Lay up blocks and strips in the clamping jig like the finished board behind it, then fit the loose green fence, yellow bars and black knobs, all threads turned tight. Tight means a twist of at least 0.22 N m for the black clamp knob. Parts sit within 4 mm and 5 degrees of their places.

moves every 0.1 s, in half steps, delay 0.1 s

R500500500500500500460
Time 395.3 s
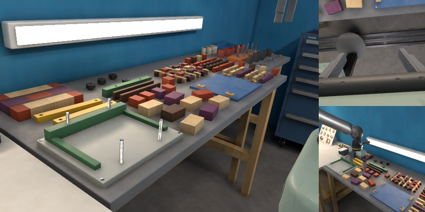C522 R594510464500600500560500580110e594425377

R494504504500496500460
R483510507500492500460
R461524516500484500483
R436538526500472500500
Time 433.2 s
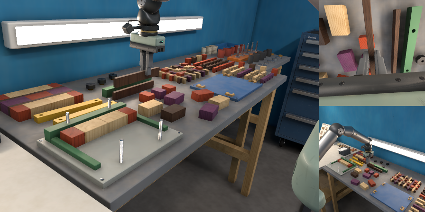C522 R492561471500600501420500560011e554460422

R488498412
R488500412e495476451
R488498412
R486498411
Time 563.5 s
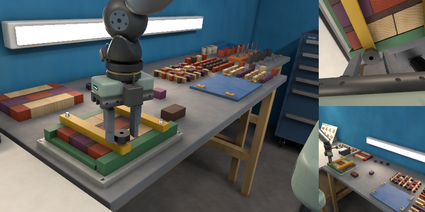C522 R486567371500600500573500568044e553447364

R500500500500384500500
R500500500500384500500
R498500499500384500500
R500500500500384500500
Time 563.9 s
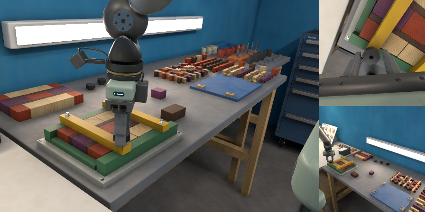C522 R486567371500600500492500600044e552447373

R502500501501384498500e498502532
R502500501501384498500
R500500500500384500500
R500500500500384500500
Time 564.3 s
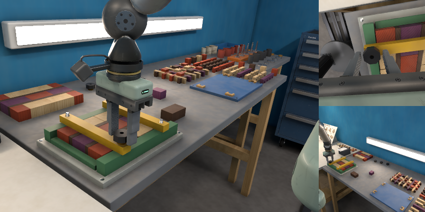C522 R486567371500600500417500556044e552447381

R500500500500384500500
R500500500500384500500
R500502500500384500500
R500502500500384500500
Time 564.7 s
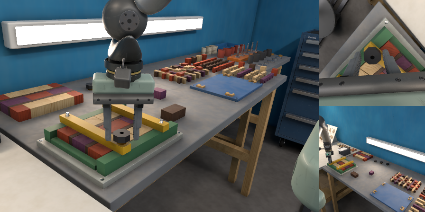C522 R486567371500600500404500470044e551448390

R500500500500384500500
R500500500500384500500e498512537
R500500500500384500500
R500500500500392500500
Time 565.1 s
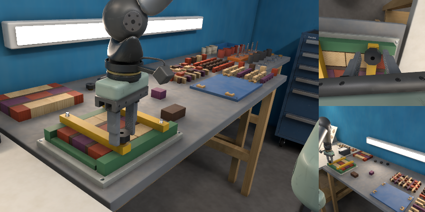C522 R486567371500600500464500407044e551451399

R500500500500434500500
R500500500500478500460
R500500500500498500460
R500500500498500499460
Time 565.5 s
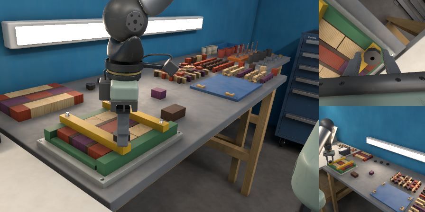C522 R486567371500600500515501401044e550454404

R499500502500500500490
R499500502500508500490
R499500502498548499490
R499500502500588500500
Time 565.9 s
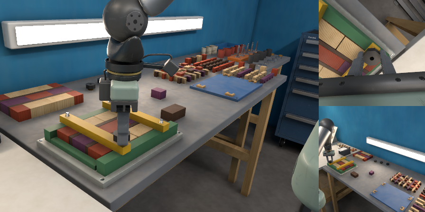C522 R486567371500600500513500401032e550454404

R499500502500604500500
R499500502498608499500
R499500502500610500500
R501500503500610500500
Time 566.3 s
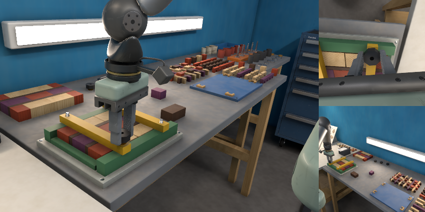C522 R486567371500600500444500417032e551451396

R500500504499608502500
R500500504499608502500
R500500504499610502500e505490458
R502500505499608502500
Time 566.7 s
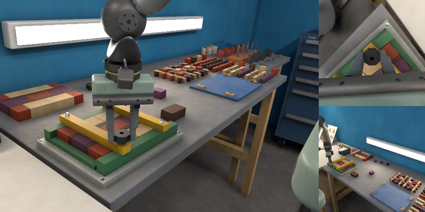C522 R485567371500600500401500485032e551448388

R503500504499608502500
R503500504500608500500
R503500504500608500500
R505500504502610501500
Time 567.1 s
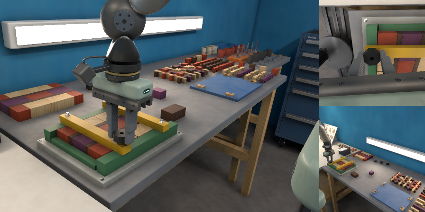C522 R485567371500600500422500562032e551447380

R505500504502610501500
R505500503502608501500
R505500503502608501500
R505498503502608501500
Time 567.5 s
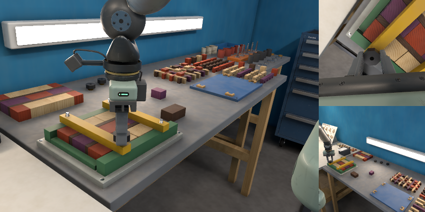C522 R485567371500600500493500600032e552447373

R505498503502608501500
R504498500500606500500
R504498500500594500500e502504459
R504498500501578498500
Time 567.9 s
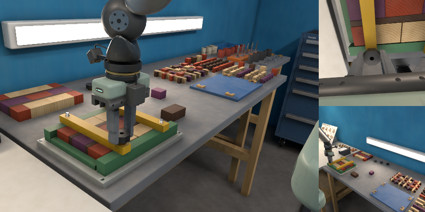C522 R485567371500600499560501580032e552447365

R504498500501562498500
R504498500500548500500
R503498499500528500500
R503498499501510498500
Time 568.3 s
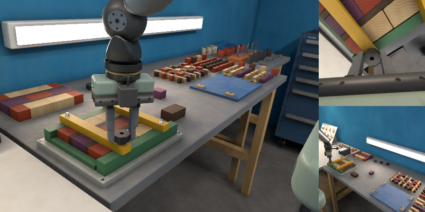C522 R485567371499600500595501533032e552448359

hold
hold
R503498499500530500500
R503498499500562500500
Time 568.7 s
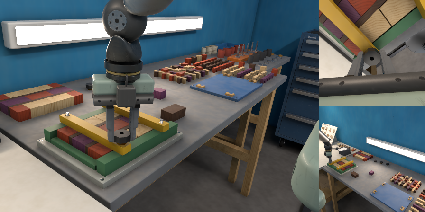C522 R485567371500600500596501528032e552448359

R503498499501572498500
R503498499501568498500
R503498499500542500500
R501498498500514500500
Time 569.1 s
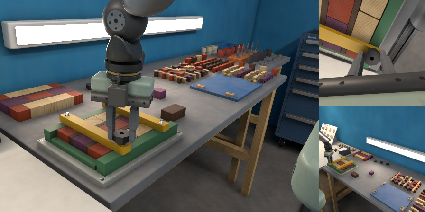C522 R485567371499600500598501480032e553450354

hold
hold
R501498498500532500500
R501498498500562500500
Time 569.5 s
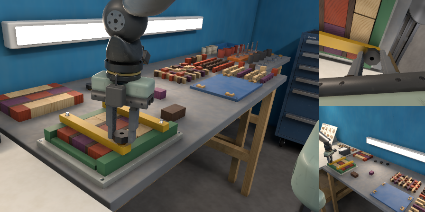C522 R485567371499600500596501473032e553450353

R501498498500570500500
R500498500500568500500
R500498500500542500500
hold
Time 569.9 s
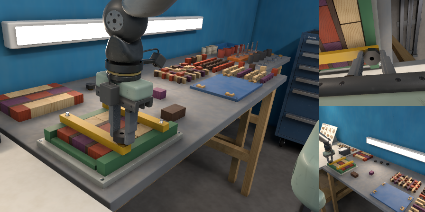C522 R486567371499600500572501430032e553452348

hold
R500498500498532499500
R500498500498564499500
R500498500498572499500
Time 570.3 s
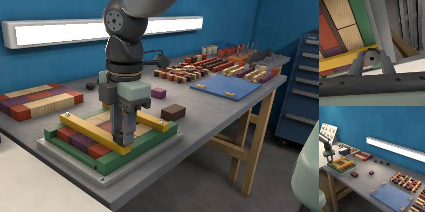C522 R486567371500600500560501420032e553452347

R500498500498568499500
R500498500498544499500
hold
hold
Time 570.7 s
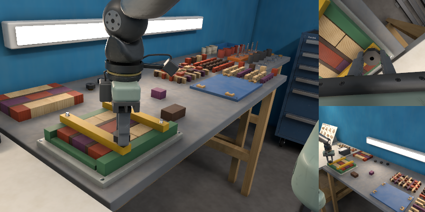C522 R486567371500600501520501402032e553455342

R499498502498504499512
hold
hold
R501500498500500500500
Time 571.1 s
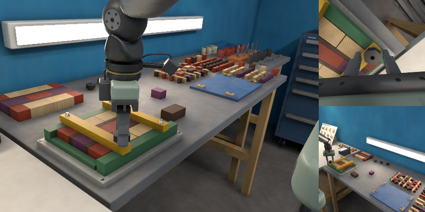C522 R485567371500600500518500402044e553455342

R501498498
R500484500
R501470503
R497466514500492500500
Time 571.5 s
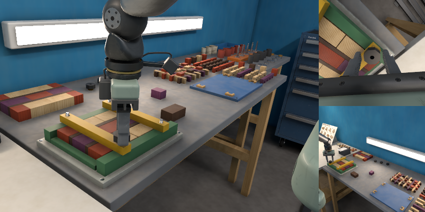C522 R485565371500600500518500402044e553454342

R491472531501484503500
R482484565505468507500
R475494592509454509503e481498544
R469500609509446509500
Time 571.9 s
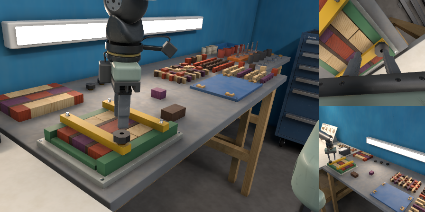C522 R484560377498600501527502404044e554451347

R467500617512442508500
R467498622513440509500
R466498619516440508500
R466500619516440508500
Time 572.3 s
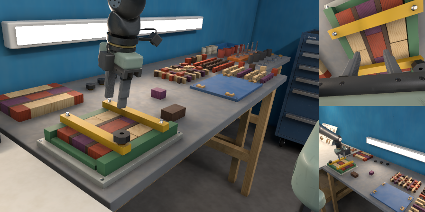C522 R476559405488599507568513428047e548452362

R467500617517440506500
R468498620520442505500
R468498620522442506500
R468498620522442504500
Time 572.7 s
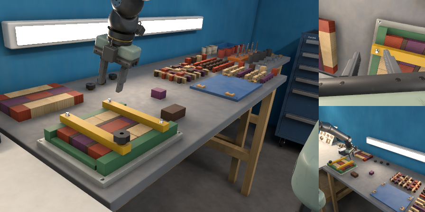C522 R470559428480597512590523462047e544454380

R467498617523442503500
R467500617524442501500
R468498620526444502500
R468498620528444502500
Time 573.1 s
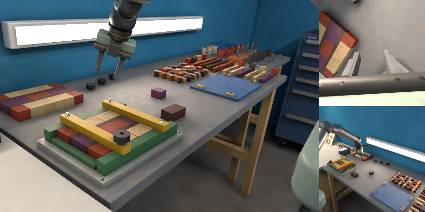C522 R461559458470594519595527515047e542461399

R466498619529444501500
R466498619530446499500
R467498617532448498500
R467500613532450498500
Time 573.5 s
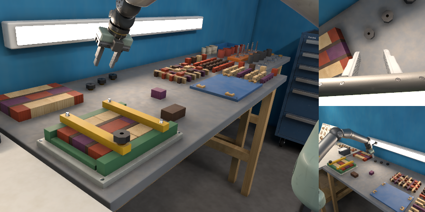C522 R454558485461589524579519558047e542472418

R470508601530454499500
R479528574521466499500
R486546542514480498500
R490560515
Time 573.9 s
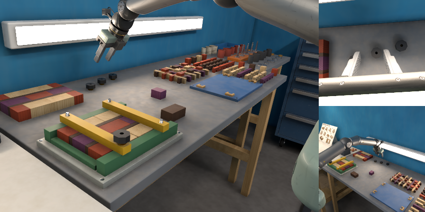C522 R448561507454585528556503583047e543492433

R496562503
R500546500
R500526500
R500510500
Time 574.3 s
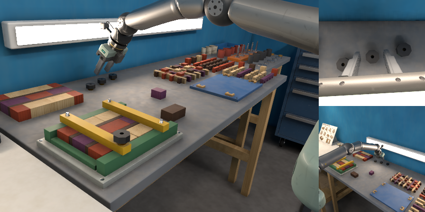C522 R447573509454584529553500585047e541502435

hold
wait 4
R499502497
hold
R500500500
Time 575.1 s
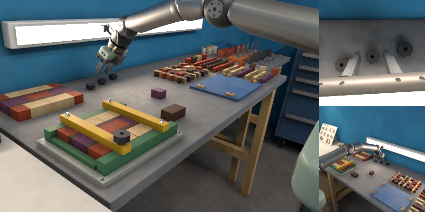C522 R447574509454584529553500585047e541502435

hold
hold
R500512500500496500500
R499522502
R501528503500496500500
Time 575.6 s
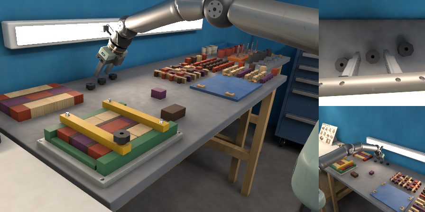C522 R447575509453584528552500586047e541503436

R500528500500496500500
R500526500
R498520499
hold
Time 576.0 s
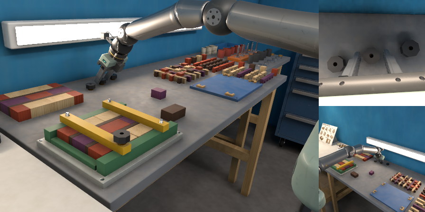C522 R447582509453584527550500587047e541508437

hold
R500500500
hold
R500500500500500500460
R500500500500500500460
R500500500500498500460
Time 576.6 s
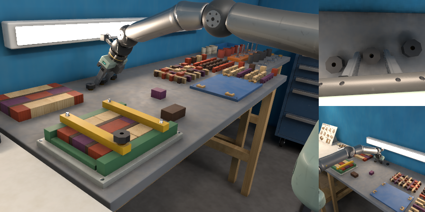C522 R447582509453584527550500587047e541509437

R500500500500500500490
R500498500500500500490
R499484497500498500490
R500464491500494500500
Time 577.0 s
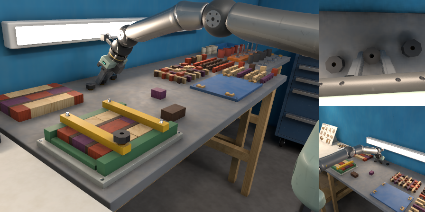C522 R447582509453584527549500587032e541509437

R500436464500482500500
R497416434500466500500
R497420403500450500500
R497444378498436499500
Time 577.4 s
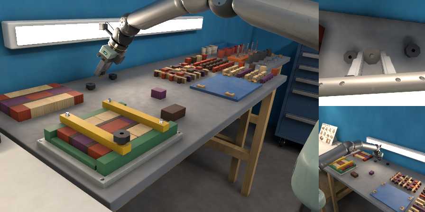C522 R447569501449584520537499593032e544493436

R498470368498430499500e531442500
R499490366498430499500
R499500366498430499500
R503502368500430500500
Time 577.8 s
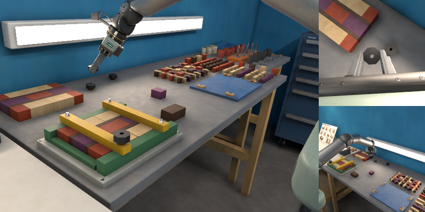C522 R446561473446584493487500599032e551479435

R503500368500430500500
R504500368498428499500
R504502368498428499500
R505502371498430499500
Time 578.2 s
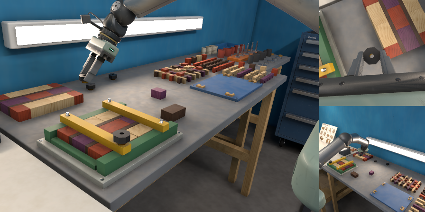C522 R447561444457584467438499578032e551478435

R505502371498432499500
R507502377500432500500
R508502384500436500500
R507502394500442500500
